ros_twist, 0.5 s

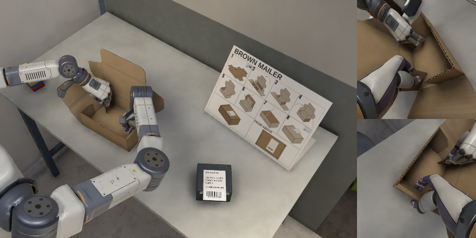R 576 -17 32, 5 -37 -93, -12 92 -37, 38, tips 16 30 123, 24 84 125, 6 82 125, -10 41 62, -21 40 56. L 595 183 46, 21 4 -98, -27 96 -1, 0, tips 18 -45 123, 16 -57 126, 7 -46 60, -10 -43 56, -22 -42 50. Base. Camera -1 -675 1219, 48 38 -79, 63 -78 0

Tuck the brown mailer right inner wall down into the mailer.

right_twist: {linear: {x: 0.000, y: 0.000, z: 0.000}, angular: {x: 0.00, y: 0.00, z: 0.00}}
right_gripper: {position: 0.019}
right_thumb: {thumb_x: -0.001, thumb_y: 0.017, thumb_z: -0.005}
right_index: {index_x: -0.001, index_y: -0.012, index_z: -0.002}
right_middle: {middle_x: 0.000, middle_y: -0.013, middle_z: -0.001}
right_ring: {ring_x: 0.001, ring_y: 0.003, ring_z: -0.005}
right_little: {little_x: 0.001, little_y: 0.000, little_z: -0.002}
left_twist: {linear: {x: 0.000, y: 0.000, z: 0.000}, angular: {x: 0.00, y: 0.00, z: 0.00}}
left_gripper: {position: 0.000}
left_thumb: {thumb_x: 0.000, thumb_y: 0.000, thumb_z: 0.000}
left_index: {index_x: 0.000, index_y: 0.000, index_z: 0.000}
left_middle: {middle_x: 0.000, middle_y: 0.000, middle_z: 0.000}
left_ring: {ring_x: 0.000, ring_y: 0.000, ring_z: 0.000}
left_little: {little_x: 0.000, little_y: 0.000, little_z: 0.000}
cmd_vel: {linear: {x: 0.000, y: 0.000}, angular: {z: 0.000}}
